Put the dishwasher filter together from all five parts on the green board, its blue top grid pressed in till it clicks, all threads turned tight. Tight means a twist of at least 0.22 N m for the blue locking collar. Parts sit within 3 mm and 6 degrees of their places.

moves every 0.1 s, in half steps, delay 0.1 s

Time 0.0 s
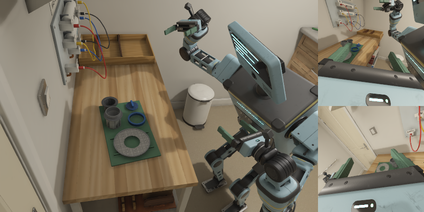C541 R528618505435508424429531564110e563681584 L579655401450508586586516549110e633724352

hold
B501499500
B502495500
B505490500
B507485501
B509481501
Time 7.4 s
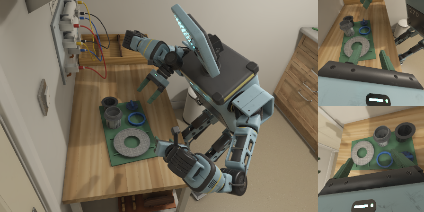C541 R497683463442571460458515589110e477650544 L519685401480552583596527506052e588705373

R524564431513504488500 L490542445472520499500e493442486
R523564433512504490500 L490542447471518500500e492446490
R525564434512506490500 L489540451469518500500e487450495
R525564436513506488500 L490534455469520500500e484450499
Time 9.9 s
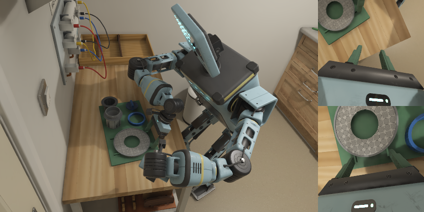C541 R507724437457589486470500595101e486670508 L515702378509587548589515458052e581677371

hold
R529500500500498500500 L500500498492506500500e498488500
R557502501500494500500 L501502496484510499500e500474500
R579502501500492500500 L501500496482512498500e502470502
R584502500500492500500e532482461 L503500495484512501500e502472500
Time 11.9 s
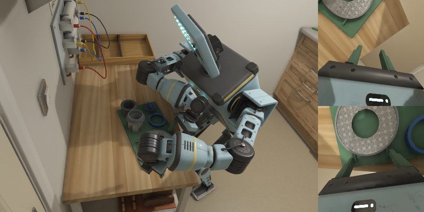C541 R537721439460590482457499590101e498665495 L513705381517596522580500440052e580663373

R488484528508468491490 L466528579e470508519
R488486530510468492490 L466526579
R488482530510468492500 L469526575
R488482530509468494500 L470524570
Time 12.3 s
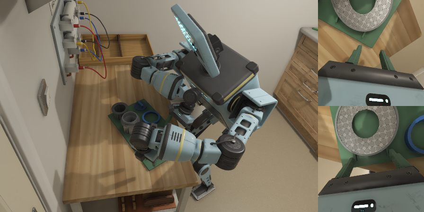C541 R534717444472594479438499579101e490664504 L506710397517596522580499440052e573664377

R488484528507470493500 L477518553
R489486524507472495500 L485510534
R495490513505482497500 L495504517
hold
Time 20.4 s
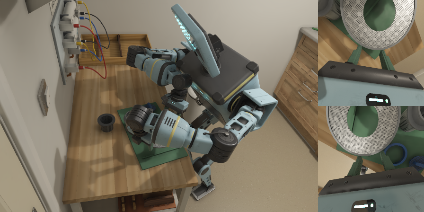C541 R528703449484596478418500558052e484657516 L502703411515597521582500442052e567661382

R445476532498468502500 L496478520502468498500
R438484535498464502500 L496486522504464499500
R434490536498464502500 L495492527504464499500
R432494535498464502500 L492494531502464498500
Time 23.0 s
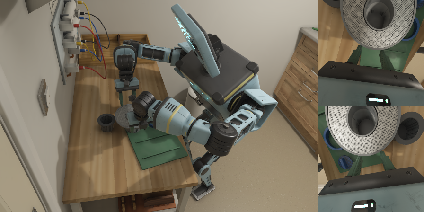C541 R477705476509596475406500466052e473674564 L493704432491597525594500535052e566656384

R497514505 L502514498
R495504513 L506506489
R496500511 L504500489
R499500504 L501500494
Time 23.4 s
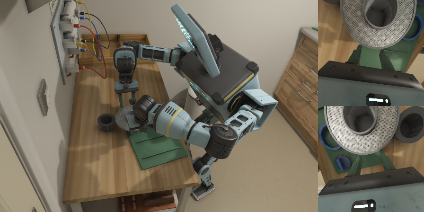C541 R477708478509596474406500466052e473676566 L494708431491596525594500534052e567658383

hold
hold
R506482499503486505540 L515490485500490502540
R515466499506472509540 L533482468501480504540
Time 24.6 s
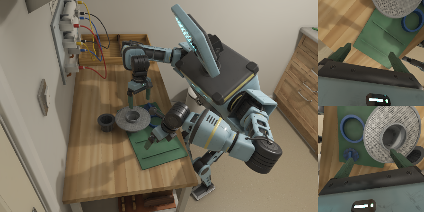C541 R493700474505599487435493424106e472668551 L515696410471593522569505572110e600654367

R552490486509464506500e507476456 L556468446509468508500
R550490485509464506500e511464455 L554468445509468508500
R550492485509466506500e512464458 L554470445509468508500e576526495
R547494487509466504500e513476456 L549470448509470508500e566534497
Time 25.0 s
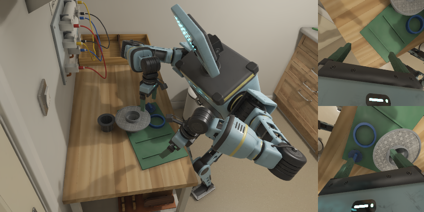C541 R505697470502600494459495409106e474662542 L527689397460590519548503587110e620657364

R541508488508470502500e510490457 L538480461507478505500e547532499
R533520490506476501500e510490469 L523486476505488503500
R519554496504486501500e502502488 L510496490504494501500
R509578498e495522497
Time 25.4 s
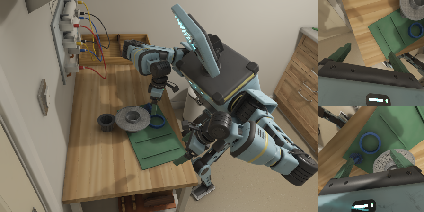C541 R514699468500600500480500402106e477658534 L535684389453587516533500594110e631663364

R502576498
R500556500
R500530500
R500510500
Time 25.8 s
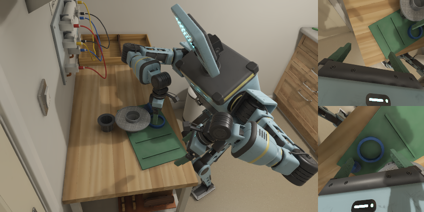C541 R515714467500600501482501402106e476664533 L536684389453587516532499595110e632663364

hold
hold
hold
R500516500
R500532500
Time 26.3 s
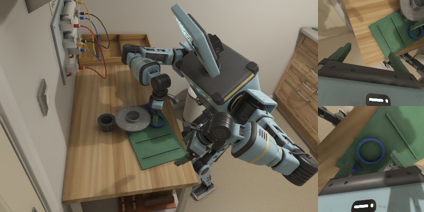C541 R515715467500600500482500402106e476665533 L536684389453587516532500595110e631663364

R500538500498498502500
R500534500
R502520500500500500500
hold
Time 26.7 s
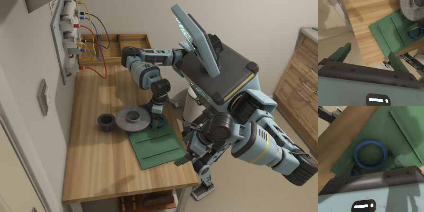C541 R515723467500600500483500401106e475669533 L536684389453587516532500595110e631663364

R500500500
R500500500500500500473
hold
R500500500
hold
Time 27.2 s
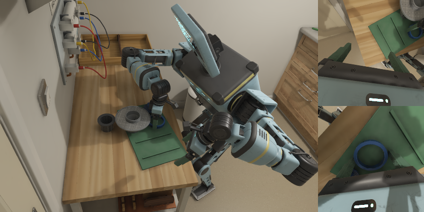C541 R515723467500600500483500402091e475669533 L536684389453587516532500595110e631663364

hold
hold
R511474506
R520446510
R519422508e509450498 Le500500500
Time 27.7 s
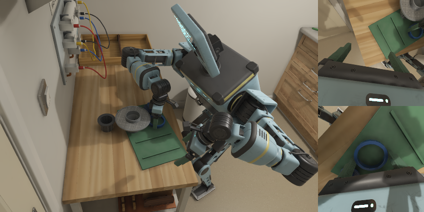C541 R516721468500600500483500402090e475668533 L536684389453587516532500595110e631663364

R509412504e510444500 Le500500500
R491418496500498500500
R470436486500494500500
R451460480500484500500
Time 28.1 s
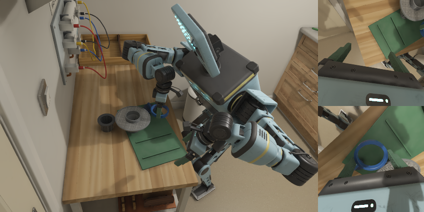C541 R518703469500600500483500401090e477658533 L536684389453587516532500595110e631663364

R440478476502472500500
R427492469500466500500
R419498466500466500500
R413502465500466502500
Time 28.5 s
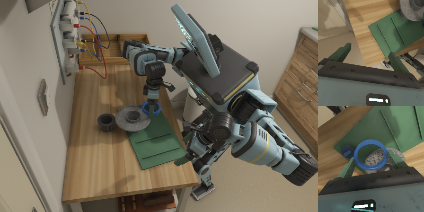C541 R505697463500600500502500400090e477658533 L536684389453587516532500595110e631663364

R417502465500468502500e503504486
R436502475500474502500e505486493
R458500484500482502500e507476497 L500500500
R479500492
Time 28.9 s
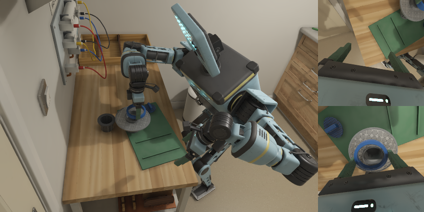C541 R488698456501600500525500403090e477659531 L536684389453587516532500595110e632663364

hold
hold
hold
hold
R503510496
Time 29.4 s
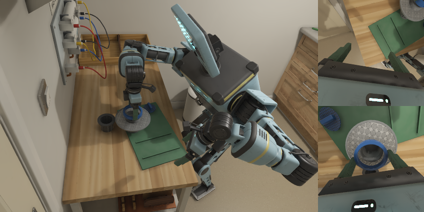C541 R485698455500600500528500404090e478657531 L536684389453587516532500595110e631663364

R503522495
R503528496
R502528500
R500526500
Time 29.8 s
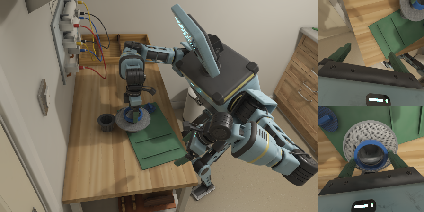C541 R486702455500600500528500404090e477659530 L536684389453587516532500595110e631663364

R498520500500508500500
R498518500500546500500
R498518500500586500500
R498518500500604500500e502492502
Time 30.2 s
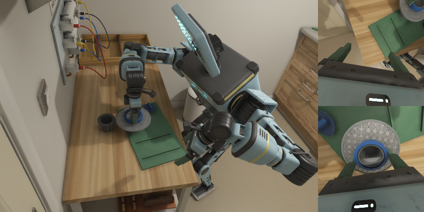C541 R486704455500600499514499401090e477660531 L536683389453587516532500595110e631663364

R498518498500608500500
R498518498498610500500
R496518497498610500500
R496518497498610500500
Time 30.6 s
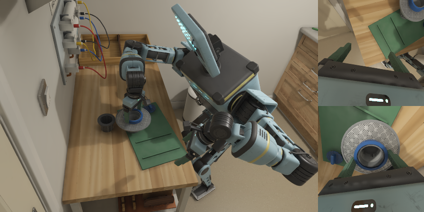C541 R486704455499600500439500421090e478658530 L536683389453587516532500595110e631663364

R496518499498610500500e502490502
R496518499498610500500
R496518499498610502500
R496518499498610502500
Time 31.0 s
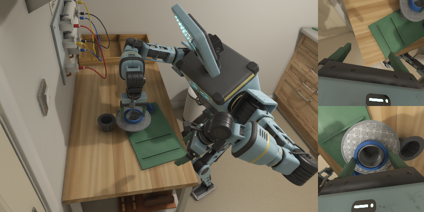C541 R486704455500600501400500491090e478655531 L536683389453587516532500595110e631663364

R496518499498610502500
R496518499500610500500e503488505
R496518501500610500500
R496518501500610500500
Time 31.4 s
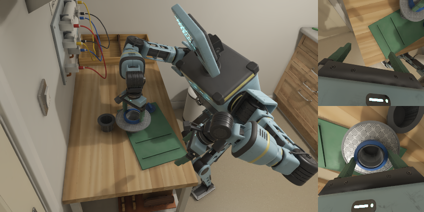C541 R486704455500600500426500567090e479652531 L536683389453587516532500595110e631663364

R496518501500610500500
R496518501498610500500
R496518501498610500500e505482503
R498518502498610500500e506482501
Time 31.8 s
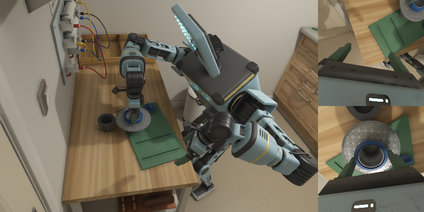C541 R486704455500600500498500600090e480649531 L536683389453587516532500595110e631663364

R498518502498610500500e504488501
R498518502498610500500e504490501
R498516502498602500500e506486501
R498510502500564502500
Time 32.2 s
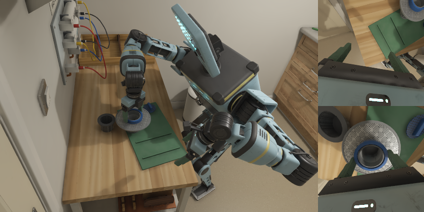C541 R486704455501600500572499569090e482644531 L536684389453587516532500595110e631663364

R498504502500524502500
R498502502
hold
hold
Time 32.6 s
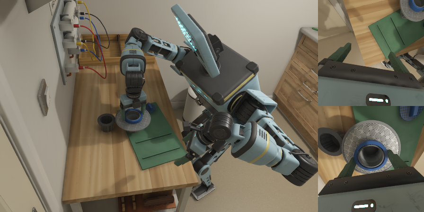C541 R485704455501600500589499546090e483642532 L536684389453587516532500595110e631663364

R500502500500500502512
hold
hold
hold
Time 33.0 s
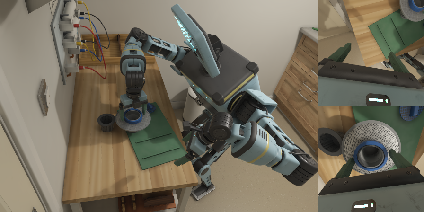C541 R485704455500600500589500546102e483642532 L536683389453587516532500595110e631663364

R498500500500480500500
R498498500500444500500
R500498500500420500500
R500496500502412500500
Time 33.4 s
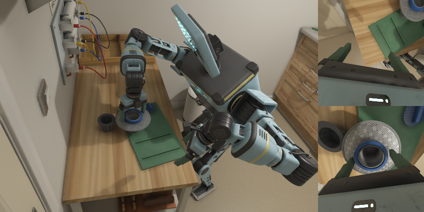C541 R485704455500600500578500562102e482644532 L536683389453587516532500595110e631663364

R500496500502410500500
R500498498502412500500
R500498500500412500500
R500498500500410500500
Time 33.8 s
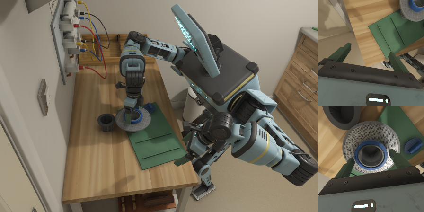C541 R485703455500600500523499597102e481647532 L536683389453587516532500595110e631663364

R500498500502412500500e498506500
R500496498502412500500
R502496500502412500500
R500498500500412500500
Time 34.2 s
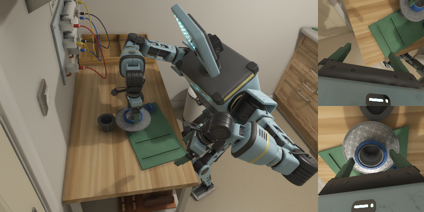C541 R485702455500600501457500590102e480650531 L536683389453587516532500595110e631663364

R500498500500412500500
R500498500500410500500
R500498500502410500500
R500496500502412500500
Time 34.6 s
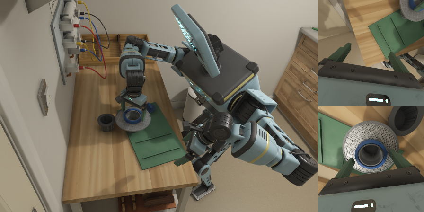C541 R485702455500600500410500543102e479653531 L536684389453587516532500595110e631663364

R500496498500412500500e498506498
R500498500500412500500
R500498500502412500500
R500498500502412500500
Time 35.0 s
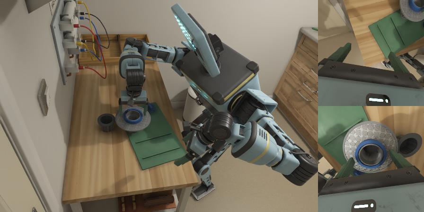C541 R485701455500600500402500478102e478655531 L536683389453587516532500595110e631663364

R500496498500410500500
R500496500500410500500
R500496500502412500500e500502498
R500498500502412500500
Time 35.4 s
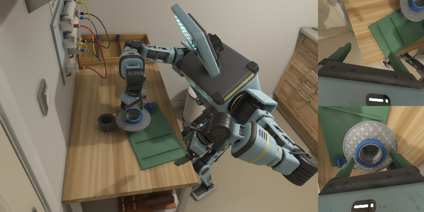C541 R485700455500600500438500422102e478657530 L536684389453587516532500595110e632663364

R500498500500408500479
R500498500500402500500
R500500500502396500500
R500500498502394500500
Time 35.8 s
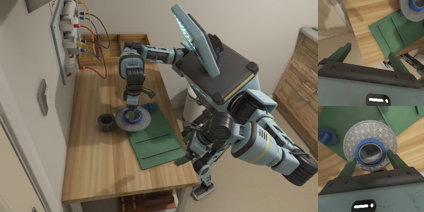C541 R485700455500600499503499400082e477659530 L536683389453587516532500595110e631663364

R500500500502394500500e500504498
R500502500502394500500
R500500500500394500500
R502500500500394500500
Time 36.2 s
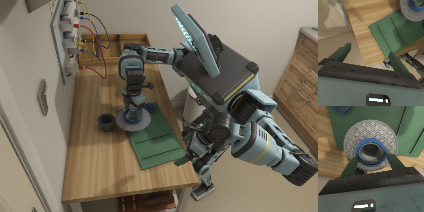C541 R485700455500600500574500433081e477661530 L536684389453587516532500595110e631663364

R502510500502418500500
R502528502502462500500
R500532502500516500500
R500526502500566500500
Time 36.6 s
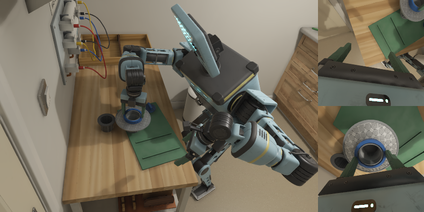C541 R486702455501600500599499483081e477664529 L536683389453587516532500595110e631663364

R500526502500598500500e499496504
R500526502500610498500
R500526502500612498500
R500526502500610498500
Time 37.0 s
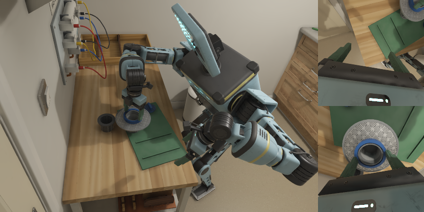C541 R486702455499600499570499429082e477662530 L536683389453587516532500595110e632663364

R502526502500610498500
R502526502498610498500
R502526502498610498500e496500507
R502526500498610498500e499498504
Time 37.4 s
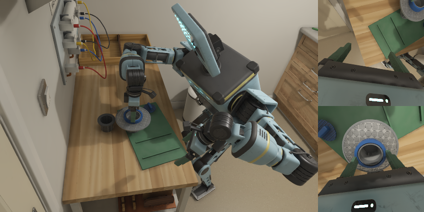C541 R485702455499600500496500400081e477661530 L536684389453587516532500595110e632663364

R502528500498610498500e499500506
R502528500498610498500e499498504
R502528500498612500500
R502526500498612500500
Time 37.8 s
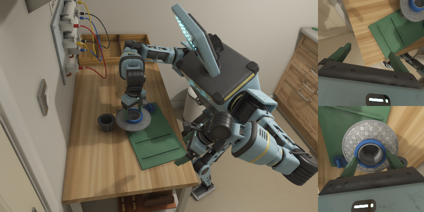C541 R485702455500600500425500434081e478658530 L536683389453587516532500595110e631663364

R500526500498610500500
R500528500498610500500
R502526498500610500500
R502526498500610500500e502492500
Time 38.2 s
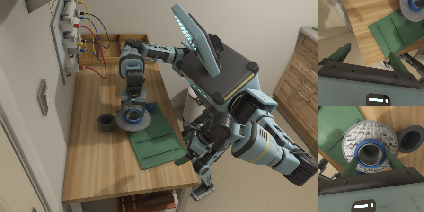C541 R485702455500600500401500510081e478656531 L536683389453587516532500595110e631663364

R502526498500610502500e502492500
R500526498500610500500e502492498
R500526498500610500500
R500526498500610500500
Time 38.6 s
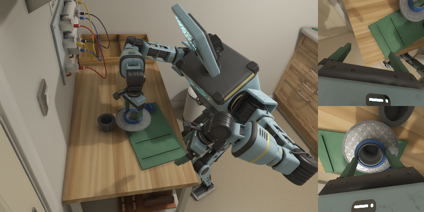C541 R486702455500600500439500580081e479653532 L536683389453587516532500595110e631663364

R500526498500610500500
R500526498500610500500
R498526498500610500500e504490501
R498526498498610498500e504488501
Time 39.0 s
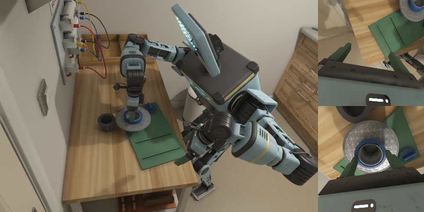C541 R486702455500600500516500599081e480650532 L536683389453587516532500595110e631663364

R498526500498612500500
R498526500498612500500
R496526499500586500500
R496526501500542500500
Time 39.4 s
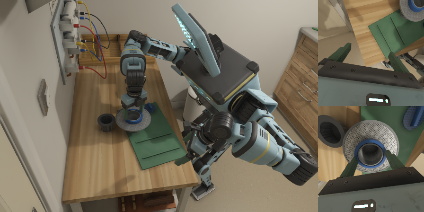C541 R486702455501600500583500555081e481646532 L536683389453587516532500595110e632663364

R498526502
hold
hold
R498508502
R498492502502494500500
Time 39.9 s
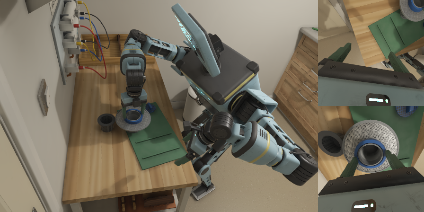C541 R486702455501600499592499540081e481645532 L536683389453587516532500595110e631663364

R498488502502456502500
R500490500500416502500
R500500500500398500500
R500502500500392500500
